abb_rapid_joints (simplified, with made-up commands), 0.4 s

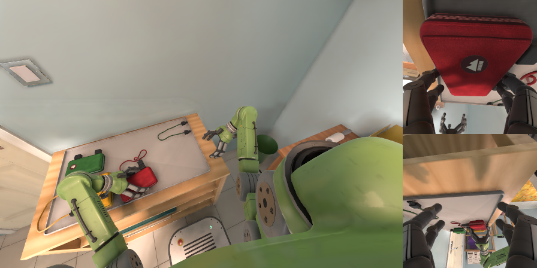R joints 27 -20 75 53 114 -161 -114, 452 -218 87, 5 64 -76, -100 8 0, 103, tips 18 -60 146, 18 59 146, -18 59 146, -18 -59 146. L joints 19 -33 62 81 88 -139 -118, 424 171 41, 15 -52 -84, 96 28 0, 108, tips 18 64 148, 18 -60 148, -18 -60 148, -18 63 148. Torso joints 726. Base. Head -22 52. Camera 102 -28 704, 57 -23 -79, -37 -93 0
T_ROB_R: MoveAbsJ [27.0,-20.4,74.7,53.0,113.9,-161.1,-114.4], v10, fine, tool0;
T_ROB_R: g_MoveTo 102.9;
T_ROB_R: Set_thumb [18.5,-59.5,146.1];
T_ROB_R: Set_index [18.4,59.4,146.5];
T_ROB_R: Set_middle [-18.4,59.4,146.4];
T_ROB_R: Set_ring [-18.4,-59.5,146.3];
T_ROB_L: MoveAbsJ [19.1,-32.9,62.4,80.7,88.0,-138.7,-118.1], v10, fine, tool0;
T_ROB_L: g_MoveTo 108.0;
T_ROB_L: Set_thumb [17.9,64.1,147.6];
T_ROB_L: Set_index [18.4,-59.9,147.9];
T_ROB_L: Set_middle [-18.4,-60.0,147.8];
T_ROB_L: Set_ring [-18.4,63.3,147.7];
Set_torso [726.4];
Set_base [0.0,0.0,0.0];
Set_head [-21.7,51.8];

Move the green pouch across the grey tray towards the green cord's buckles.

T_ROB_R: g_MoveTo 103.0;
T_ROB_R: Set_index [18.4,59.4,146.3];
T_ROB_R: Set_middle [-18.4,59.7,146.3];
T_ROB_R: Set_ring [-18.4,-59.8,146.3];
T_ROB_L: MoveAbsJ [19.0,-34.2,66.9,79.4,91.1,-142.3,-114.6], v50, fine, tool0;
T_ROB_L: g_MoveTo 123.2;
T_ROB_L: Set_thumb [17.9,70.0,146.9];
T_ROB_L: Set_index [18.4,-68.8,146.6];
T_ROB_L: Set_middle [-18.4,-69.3,146.6];
T_ROB_L: Set_ring [-18.4,69.7,146.9];
